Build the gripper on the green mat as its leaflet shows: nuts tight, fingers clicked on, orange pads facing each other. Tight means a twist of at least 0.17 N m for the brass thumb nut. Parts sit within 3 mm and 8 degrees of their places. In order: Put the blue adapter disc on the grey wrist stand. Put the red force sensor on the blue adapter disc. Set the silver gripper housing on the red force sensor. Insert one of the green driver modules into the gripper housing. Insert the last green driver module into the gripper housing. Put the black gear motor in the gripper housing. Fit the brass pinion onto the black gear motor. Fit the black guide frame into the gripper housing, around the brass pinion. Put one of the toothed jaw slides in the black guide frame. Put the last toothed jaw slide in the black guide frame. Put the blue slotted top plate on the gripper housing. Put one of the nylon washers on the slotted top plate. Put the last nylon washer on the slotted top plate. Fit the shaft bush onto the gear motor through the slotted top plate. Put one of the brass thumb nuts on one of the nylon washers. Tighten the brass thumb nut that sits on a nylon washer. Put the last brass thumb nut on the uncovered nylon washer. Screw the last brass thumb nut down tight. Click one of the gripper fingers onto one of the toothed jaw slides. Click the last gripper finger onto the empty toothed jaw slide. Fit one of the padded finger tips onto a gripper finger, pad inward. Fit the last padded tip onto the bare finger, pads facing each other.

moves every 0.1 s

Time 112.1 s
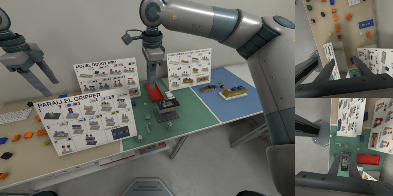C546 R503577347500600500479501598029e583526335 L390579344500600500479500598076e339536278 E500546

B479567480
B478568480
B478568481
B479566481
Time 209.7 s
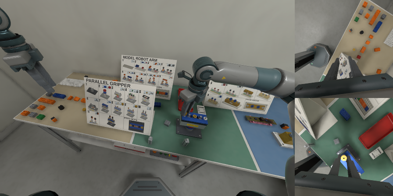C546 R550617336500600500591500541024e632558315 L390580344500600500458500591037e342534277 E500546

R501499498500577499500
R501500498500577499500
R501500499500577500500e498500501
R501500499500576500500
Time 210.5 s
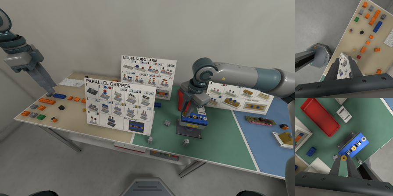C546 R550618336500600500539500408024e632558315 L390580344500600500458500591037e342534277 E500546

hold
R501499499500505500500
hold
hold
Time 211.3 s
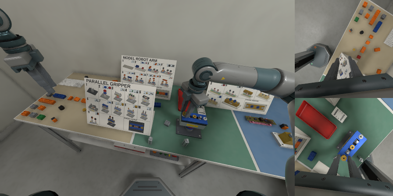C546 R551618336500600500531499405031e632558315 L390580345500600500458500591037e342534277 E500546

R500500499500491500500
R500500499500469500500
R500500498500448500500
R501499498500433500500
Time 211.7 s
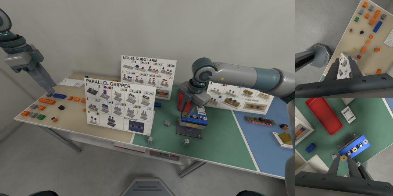C546 R550618336501600500562499421031e632558315 L390580345500600500458500591037e342534277 E500546

R501499498500426501500e499498500
R501499499500424501500
R501499499500423501500
R501499499500424500500
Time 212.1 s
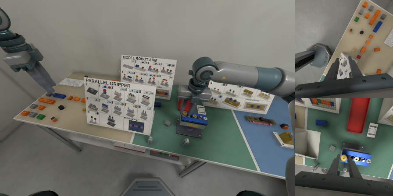C546 R551617336500600500600500493031e632557315 L390580345500600500458500591037e342534277 E500546

R501499499500424500500
R500500499500424500500e499500501
R500499499500423500500
R500499499500423500500
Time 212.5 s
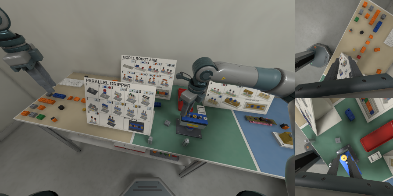C546 R550617336501600500572500570031e632558315 L390580345500600500458500591037e342534277 E500546

R501499499499423500500
R501499499499423500500e501499500
R501500499499423500500
R501500499500424501500
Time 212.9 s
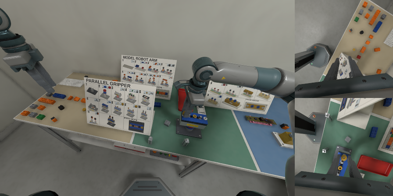C546 R551617336501600500495500600031e632557315 L390580345500600500458500591037e342534277 E500546

R501499499500424501500
R501499499500424500500
R501499499500423500500e498501501
R500500499500423500500
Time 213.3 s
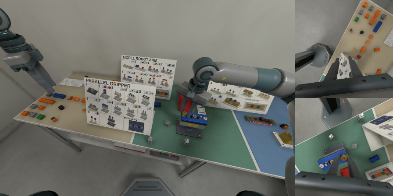C546 R551617336500600500429500571031e632558315 L390580345500600500458500591037e342534277 E500546

R500500499499423500500
R501500499499424500500e499500501
R501499499500424500500
R501499499500423500500
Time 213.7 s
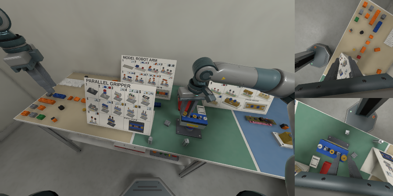C546 R551618336500600500401500484031e632558315 L390580344500600500458500591037e342534277 E500546

R501499499500423500500
R501499499500428500500e499498501
R500499499500449500500
hold
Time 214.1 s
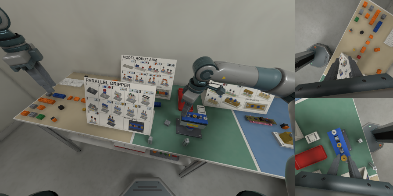C546 R551617336500600500436500423031e632557315 L390579345500600500458500591037e342534277 E500546

hold
R501499499
hold
hold
R501500499500500500487
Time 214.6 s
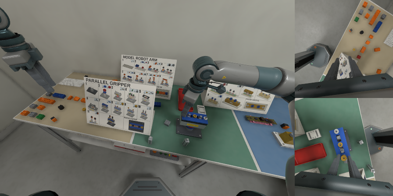C546 R551617336500600500440500420031e632557315 L390579345500600500458500591037e342534277 E500546

hold
hold
hold
hold
R501500499500514500500
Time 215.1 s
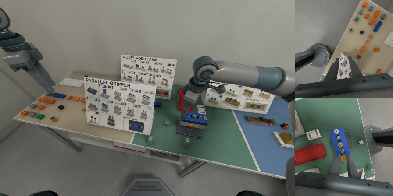C546 R551617336500600500440500420024e632557315 L390579345500600500458500591037e342534277 E500546

R501500499500537500500
R500500499501558500500
R501500499501570500500
R501500499501574500500e500499500
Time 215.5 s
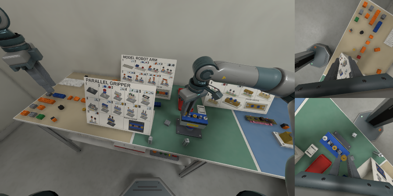C546 R551617336500600500405500468024e632558315 L390579345500600500458500591037e342534277 E500546

R501500499500576500500
R501499499500576500500
R501499499500577500500
R501500499500577500500
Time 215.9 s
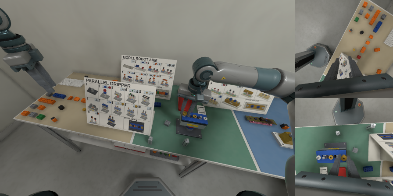C546 R551617336500600500413500549024e632558315 L390580345500600500458500591037e342534277 E500546

R501500499501577500500e500500500
R501500499501576500500
R501500499501576500500
R501499498500576500500e501499500
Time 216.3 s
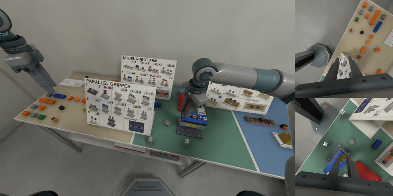C546 R550618336500600500478500598024e632559315 L390581345500600500458500591037e342534277 E500546

R501499498500577500500
R501499498500577500500
R501500498500576500500
R501500498500576500500e500500500
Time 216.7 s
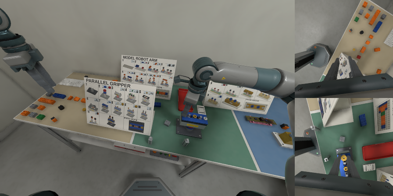C546 R550617336500600500559500581024e632558315 L390580344500600500458500591037e342534277 E500546

R501500499500576500500
R501499499500577500500
R501499499500577500500e498499501
R501499499500577499500
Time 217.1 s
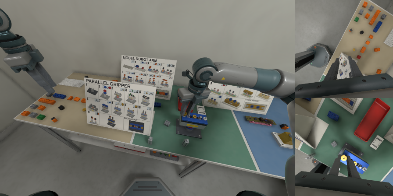C546 R550618336500600500600500510024e632559315 L390580344500600500458500591037e342534277 E500546

R501499498500576499500
R501499498501576499500e500499501
R501500498501576499500
R501500499501576500500
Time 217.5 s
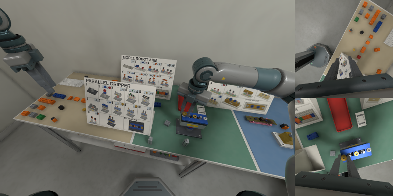C546 R551618336500600500574500433024e632558315 L390580344500600500458500591037e342534277 E500546

R501499499500566500500
R501499499500544500500
hold
hold
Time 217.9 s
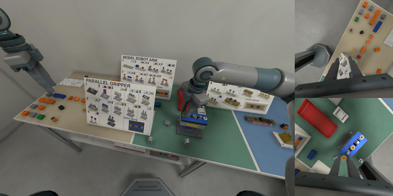C546 R551618336500600500534500406024e632558315 L390580344500600500458500591037e342534277 E500546

hold
R501499499500501500500
hold
hold
R501499499500500500514
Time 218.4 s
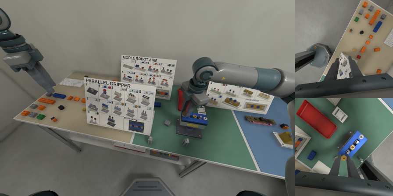C546 R551618336500600500533500406026e632558315 L390580344500600500458500591037e342534277 E500546

R501499499500500500507
R501499499500497500500
R500500499500479500500e499497501
R500500499500456500500
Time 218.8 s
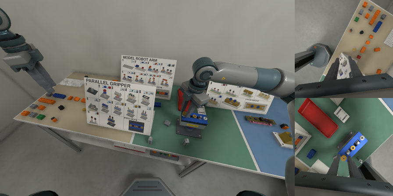C546 R551618336500600500543500410031e632558315 L390580345500600500458500591037e342534277 E500546

R500500499500437500500
R501499499500428500500
R501499499500425500500
R501499499500424501500e501499499
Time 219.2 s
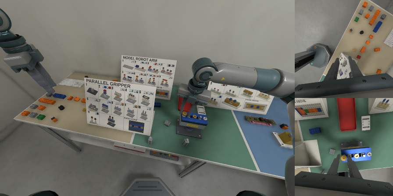C546 R551618336501600500594499466031e632558315 L390580344500600500458500591037e342534277 E500546

R501499498499424500500
R501499498499424500500
R500499499500424500500
R500499499500424501500
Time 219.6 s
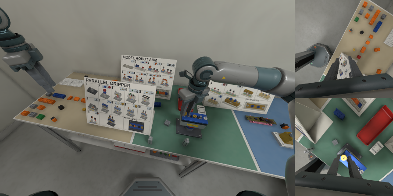C546 R551617336501600500588500547031e632557315 L390579345500600500458500591037e342534277 E500546

R500499499500423501500e499501500
R501499499500423500500
R501500499500423500500
R501500499500424500500e500499500
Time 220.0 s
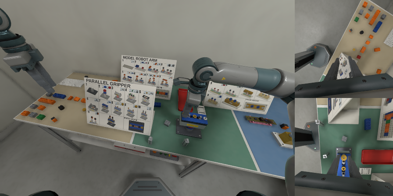C546 R551618336500600500523500597031e632558315 L390580345500600500458500591037e342534277 E500546

R501500499499424500500
R501499499499424500500
R501499499499424500500
R500499499500424500500
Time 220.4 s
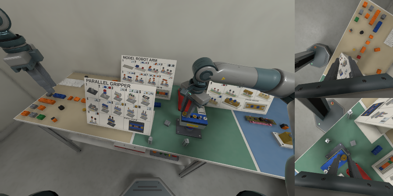C546 R551618336500600500452500588031e632558315 L390580345500600500458500591037e342534277 E500546

R500499499500423500500e499500501
R500500499500423500500
R501499499500423500500
R501500499499424500500
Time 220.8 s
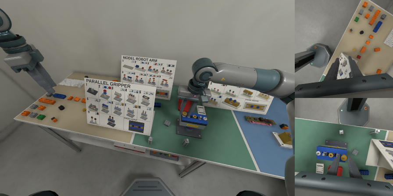C546 R550618336500600500401500512031e632559315 L390580345500600500458500591037e342534277 E500546

R501499499499424500500e499499501
R501499499500424500500
R501499499500424500500
R501499498500440500500
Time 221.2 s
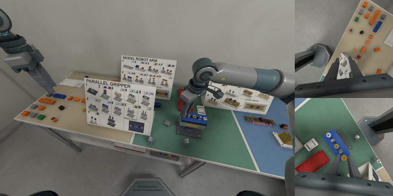C546 R551618336500600500424500435031e632559315 L390580344500600500458500591037e342534277 E500546

R501500499500463500500
hold
hold
R500499499
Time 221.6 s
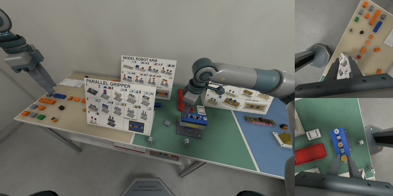C546 R550618336500600500441500419031e632559315 L390580344500600500458500591037e342534277 E500546

hold
hold
R501499499500500500487
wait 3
R501499499500501500500
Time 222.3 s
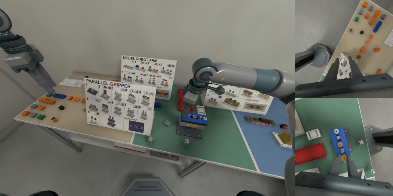C546 R551618336500600500441500419024e632559315 L390580345500600500458500591037e342534277 E500546

R501499499500517500500
R501499499500540500500e501498500
R501499499501560500500
R501499499501570500500
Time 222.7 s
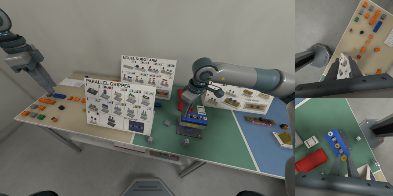C546 R551618336500600500418500443024e632559315 L390580345500600500458500591037e342534277 E500546

R501499499501574500500
R501499499500576500500e498500501
R501499499500576500500
R501500499500576500500
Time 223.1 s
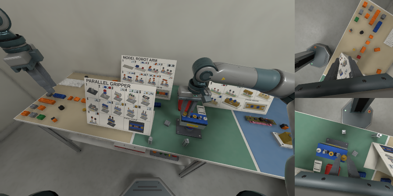C546 R551618336500600500402500521024e632559315 L390580345500600500458500591037e342534277 E500546

R501500499500576500500e501498500
R501500499500577500500
R501500499500577500500
R501499499501577500500
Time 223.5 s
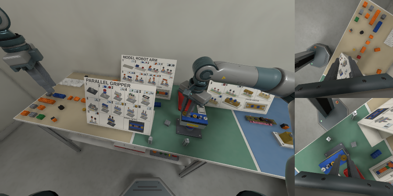C546 R551617336500600500451500587024e632557315 L390579345500600500458500591037e342534277 E500546

R501499498501576500500
R501499498501576500500e500499500
R501500498500576500500
R501500499500577500500
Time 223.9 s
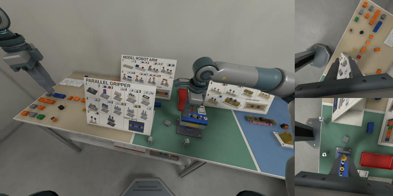C546 R550617336500600500532500595024e632558315 L390580344500600500458500591037e342534277 E500546

R501500499500577500500
R501500499500577500500e498500501
R501499498500576500500
R501499498500576500500
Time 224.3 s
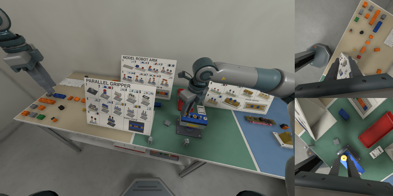C546 R550618336500600500592500539024e632558315 L390580344500600500458500591037e342534277 E500546

R501500498500576499500e498499502
R501500498500576499500
R501500499500577499500
R501499499500577500500
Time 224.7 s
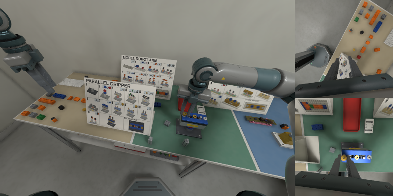C546 R551618336500600500590500457024e632558315 L390580344500600500458500591037e342534277 E500546

R501499499500577500500e501499500
R501499499500564500500
R501499499500541500500
hold
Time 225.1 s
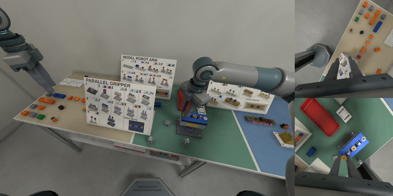C546 R551617336500600500543500410024e632557315 L390580344500600500458500591037e342534277 E500546

hold
hold
hold
R501499499500501500514
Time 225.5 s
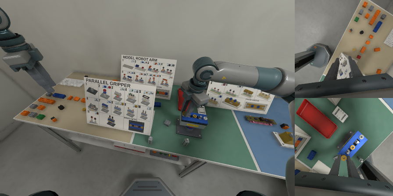C546 R551617336500600500534500406024e632557315 L390579344500600500458500591037e342534277 E500546

R501499499500500500507
hold
hold
R500500499501496500500
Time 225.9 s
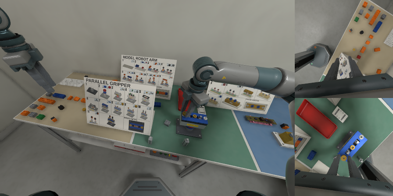C546 R551617336500600500534500406031e633557315 L390579345500600500458500591037e342534277 E500546

R500500499500477500500
R500500498500454500500
R501499499500437500500
R501499499500428500500e498499501
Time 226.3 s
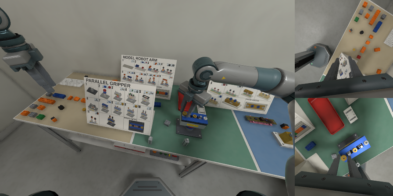C546 R551617336500600500559500419031e632558315 L390579345500600500458500591037e342534277 E500546

R501499499500425500500
R500499499500424500500
R500500498500424500500
R500499499500424501500
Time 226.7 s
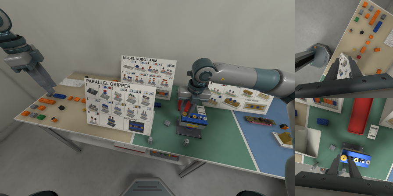C546 R551618336501600500599499488031e632559315 L390580344500600500458500591037e342534277 E500546

R501499499500424501500e501499499
R501499499499424500500
R501499499500424500500
R501499499500424500500
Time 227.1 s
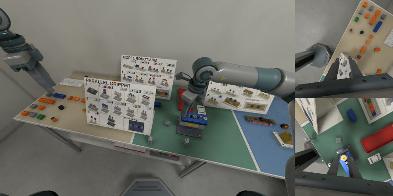C546 R551617336500600500568500573031e632558315 L390580345500600500458500591037e342534277 E500546

R501499499500424500500e500500500
R501499499500423500500
R501499499499423500500
R500499499499424500500
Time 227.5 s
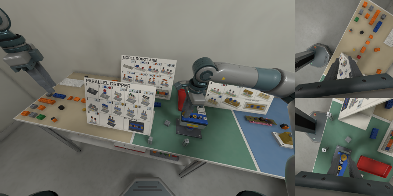C546 R551618336500600500490500600031e632558315 L390580345500600500458500591037e342534277 E500546

R500500499499424500500e500499501
R500500499500424500500
R501499499500424500500
R501498499500424500500
